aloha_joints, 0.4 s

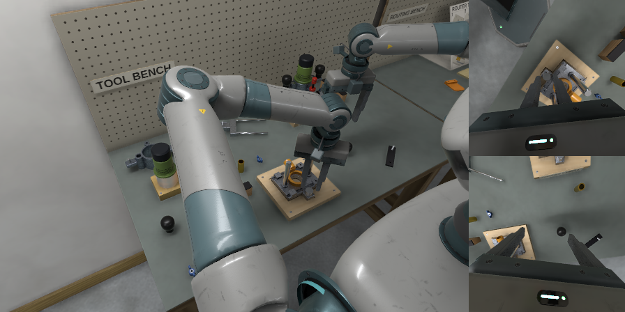R joints 113 59 -112 112 -80 82 69, 546 -350 152, 1 2 -100, -32 -95 -2, 115. L joints 101 -7 -104 104 97 -72 63, 418 -160 75, 0 0 -100, 71 70 0, 32. Torso joints 696. Base. Camera 38 309 761, 61 -34 -71, -49 -87 0
[1.761, -0.115, -1.819, 1.820, 1.694, -1.263, 1.103, 0.25, 1.968, 1.031, -1.955, 1.961, -1.395, 1.438, 1.206, 0.90, 0.696, 0.000, 0.000, 0.000]

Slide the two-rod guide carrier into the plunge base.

[1.871, -0.034, -1.711, 1.800, 1.834, -1.360, 1.074, 0.25, 1.893, 0.777, -1.966, 1.704, -1.355, 1.311, 1.756, 0.90, 0.696, 0.000, 0.000, 0.000]
